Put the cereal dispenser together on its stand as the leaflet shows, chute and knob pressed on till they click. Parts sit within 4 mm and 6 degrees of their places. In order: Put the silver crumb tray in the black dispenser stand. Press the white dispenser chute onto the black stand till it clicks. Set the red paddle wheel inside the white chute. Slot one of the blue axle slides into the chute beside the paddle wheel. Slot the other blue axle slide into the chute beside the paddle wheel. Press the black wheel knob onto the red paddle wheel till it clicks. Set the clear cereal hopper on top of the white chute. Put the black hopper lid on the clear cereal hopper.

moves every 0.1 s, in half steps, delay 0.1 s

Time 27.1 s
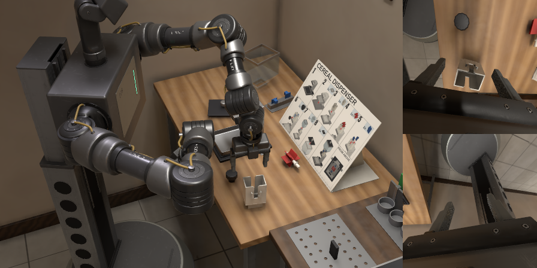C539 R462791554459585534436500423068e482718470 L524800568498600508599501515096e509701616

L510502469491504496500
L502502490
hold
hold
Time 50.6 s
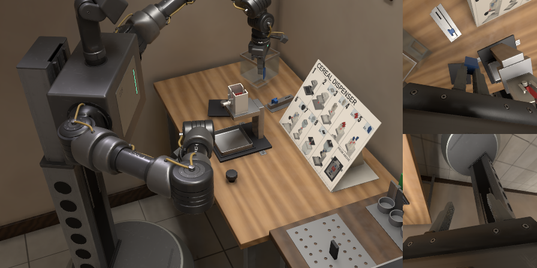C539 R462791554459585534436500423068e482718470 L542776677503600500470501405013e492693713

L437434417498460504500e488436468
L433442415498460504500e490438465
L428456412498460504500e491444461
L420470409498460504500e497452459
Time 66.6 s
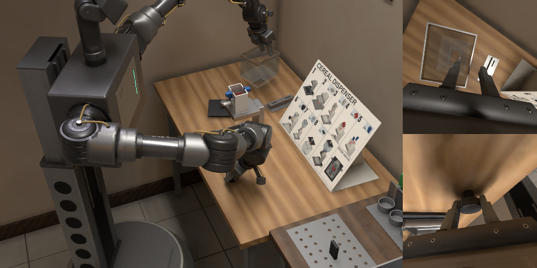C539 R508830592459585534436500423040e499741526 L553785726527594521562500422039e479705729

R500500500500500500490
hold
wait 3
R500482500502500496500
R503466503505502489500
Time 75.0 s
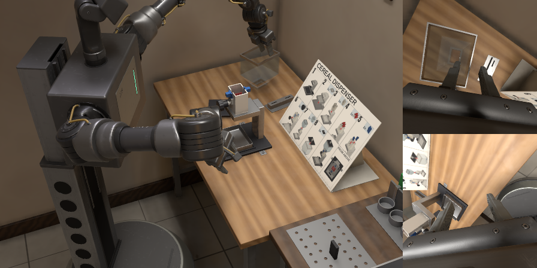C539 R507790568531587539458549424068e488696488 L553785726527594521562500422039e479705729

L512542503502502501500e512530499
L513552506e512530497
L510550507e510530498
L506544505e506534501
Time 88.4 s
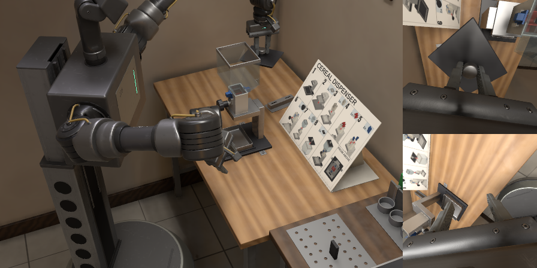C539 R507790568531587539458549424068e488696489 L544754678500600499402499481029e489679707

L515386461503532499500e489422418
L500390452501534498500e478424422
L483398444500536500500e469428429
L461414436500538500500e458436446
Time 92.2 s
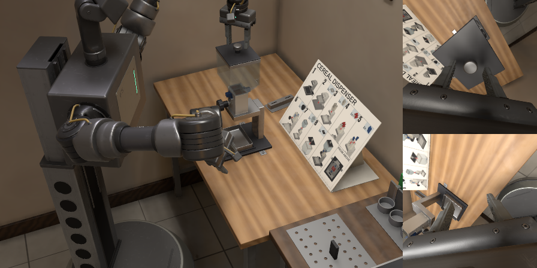C539 R507790569531587539458549424068e488696488 L519726643500600500414500551056e475653690

L481476441500500500540
L472484415500500500540
L466486399502500501540
L467484397500500500533
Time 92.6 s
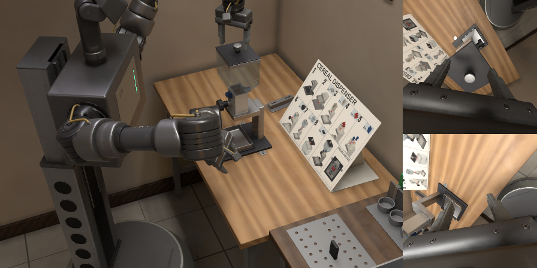C539 R507790569531587539458549424068e488696489 L514721630500600500414500551084e474649683

L472486415
L479492440
L490498469
hold
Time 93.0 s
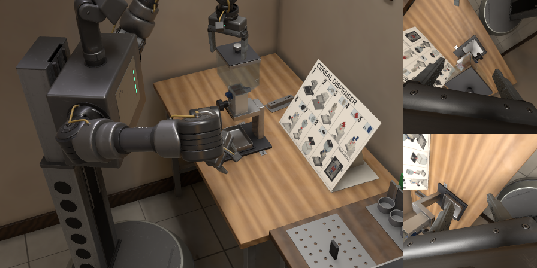C539 R507790568531587539458549424068e488696489 L509719615500600500414500551107e475646671

L500500500
hold
hold
hold
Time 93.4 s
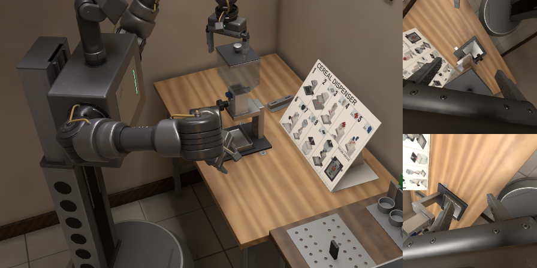C539 R507790568531587539458549424068e488696489 L509719614500600500414500551110e476646670

hold
L500500500
hold
hold
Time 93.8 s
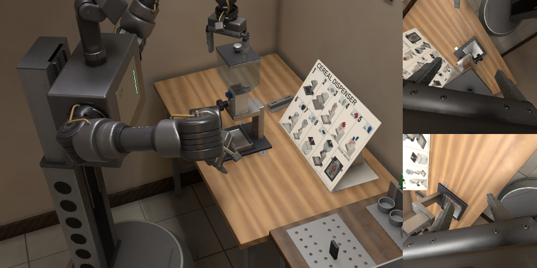C539 R507790568531587539458549424068e488696488 L509719614500600500414500551110e475646671

hold
hold
hold
hold
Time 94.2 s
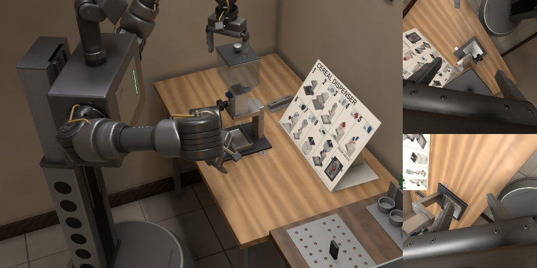C539 R507790568531587539458549424068e488696488 L509719614500600500414500551110e476646671

done
